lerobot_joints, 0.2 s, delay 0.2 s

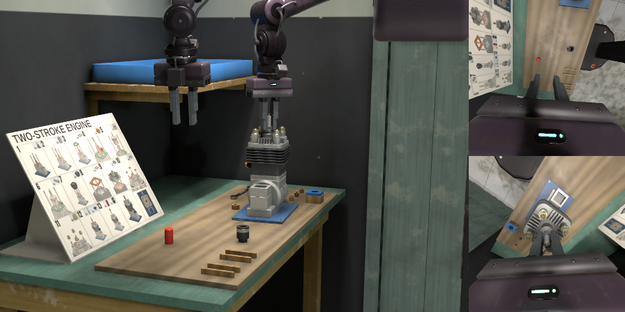R joints 86 51 -106 104 -71 -8 10, 444 -231 240, 1 0 -100, 73 68 1, 15. L joints 103 28 -121 91 -59 13 -114, 522 118 293, 0 -11 -99, -100 -5 0, 26. Torso joints 918. Base. Camera -92 1473 475, 34 -92 -17, -94 -35 0
{"right_j1.pos": 85.6, "right_j2.pos": 51.1, "right_j3.pos": -106.3, "right_j4.pos": 104.3, "right_j5.pos": -70.9, "right_j6.pos": -7.8, "right_j7.pos": 9.6, "right_grip.pos": 14, "left_j1.pos": 102.7, "left_j2.pos": 28.0, "left_j3.pos": -120.6, "left_j4.pos": 90.6, "left_j5.pos": -59.4, "left_j6.pos": 13.3, "left_j7.pos": -113.7, "left_grip.pos": 24, "t1.pos": 918.4, "forward.pos": 0.0, "left.pos": 0.0, "turn_left.pos": 0.0}

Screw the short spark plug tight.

{"right_j1.pos": 81.5, "right_j2.pos": 51.4, "right_j3.pos": -101.1, "right_j4.pos": 103.9, "right_j5.pos": -73.7, "right_j6.pos": -9.9, "right_j7.pos": 58.1, "right_grip.pos": 9, "left_j1.pos": 101.8, "left_j2.pos": 28.4, "left_j3.pos": -119.2, "left_j4.pos": 90.4, "left_j5.pos": -60.4, "left_j6.pos": 12.6, "left_j7.pos": -114.3, "left_grip.pos": 24, "t1.pos": 918.8, "forward.pos": 0.0, "left.pos": -0.1, "turn_left.pos": 0.0}
